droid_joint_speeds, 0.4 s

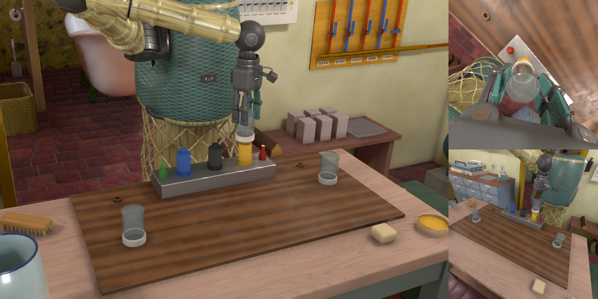R joints 122 31 68 115 -67 -75 -141, 617 -13 209, 1 1 -100, 60 -80 0, 53. Torso joints 624. Camera 1878 -522 731, -85 30 -42, 32 95 3

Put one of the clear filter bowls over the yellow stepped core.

[-0.10, -0.03, -0.07, 0.03, -0.13, 0.09, 0.05, 0.62, -0.001]
